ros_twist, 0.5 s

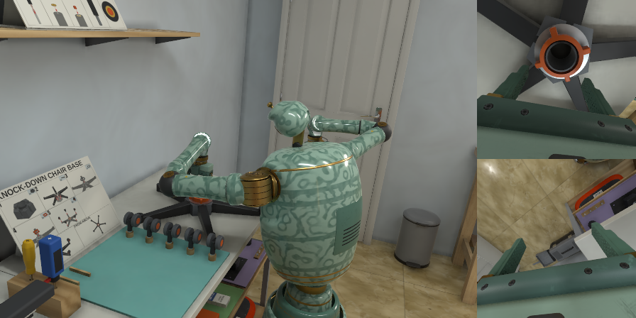R 328 -429 161, 0 -1 -100, 0 100 -1, 110. L 533 120 109, 0 3 -100, -92 -38 -1, 88. Base. Camera -636 1159 791, 64 -70 -32, -72 -69 7

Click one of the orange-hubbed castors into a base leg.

right_twist: {linear: {x: 0.000, y: 0.000, z: 0.000}, angular: {x: 0.00, y: 0.00, z: 0.00}}
right_gripper: {position: 0.110}
left_twist: {linear: {x: -0.036, y: 0.130, z: 0.020}, angular: {x: 0.09, y: 0.07, z: 1.35}}
left_gripper: {position: 0.088}
cmd_vel: {linear: {x: 0.000, y: 0.000}, angular: {z: 0.000}}
